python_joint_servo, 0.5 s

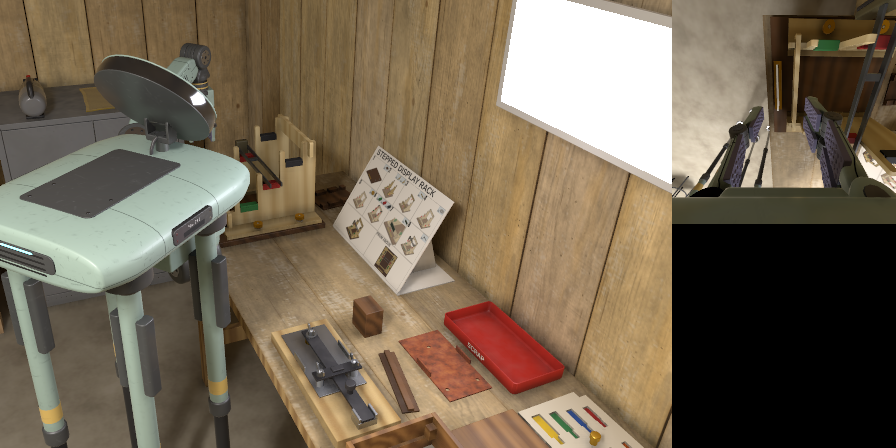R joints -65 116 76 58 74 115 -50, 713 310 290, 0 0 -100, 77 -64 0, 52. Torso joints 609. Base. Camera -869 -853 1051, 80 35 -48, 42 -91 4
arm.servo_j([-1.137, 2.028, 1.318, 1.011, 1.284, 2.007, -0.873])
arm.gripper.move(0.052)
torso.move(0.609)
base.move(0.000, 0.000, 0.000)

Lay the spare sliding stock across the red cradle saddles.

finish()
